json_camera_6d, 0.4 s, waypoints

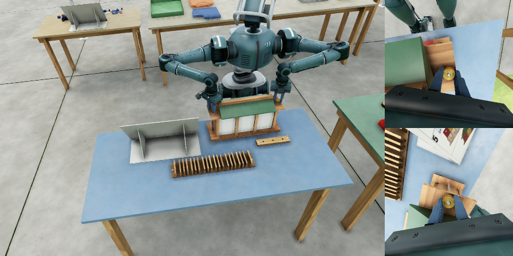R 113 -108 1555, 6 71 70, -66 -49 56, 25. L 512 -169 1582, 6 72 69, 97 13 -22, 25. Base. Camera 1203, -5 -72 -69
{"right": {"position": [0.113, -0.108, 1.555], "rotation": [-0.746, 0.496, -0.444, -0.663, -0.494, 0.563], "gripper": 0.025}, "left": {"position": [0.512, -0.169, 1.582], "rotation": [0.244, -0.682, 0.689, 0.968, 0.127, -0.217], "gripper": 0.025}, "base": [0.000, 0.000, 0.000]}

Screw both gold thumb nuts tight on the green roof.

{"right": {"position": [0.113, -0.107, 1.554], "rotation": [-0.989, 0.133, -0.060, -0.135, -0.683, 0.718], "gripper": 0.036}, "left": {"position": [0.513, -0.169, 1.581], "rotation": [0.737, -0.498, 0.458, 0.674, 0.483, -0.559], "gripper": 0.036}, "base": [-0.001, 0.000, -0.001]}
